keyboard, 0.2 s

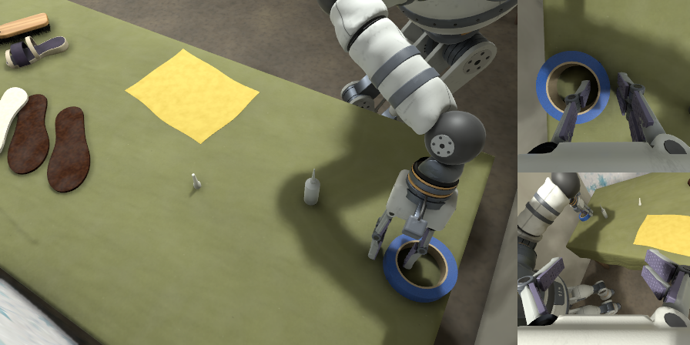R 35 319 848, 11 57 -82, -90 41 16, 120. L 189 593 224, -16 94 -29, -88 0 48, 45. Camera 618, -6 83 55, 100 7 0

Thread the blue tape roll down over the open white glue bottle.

L> x40
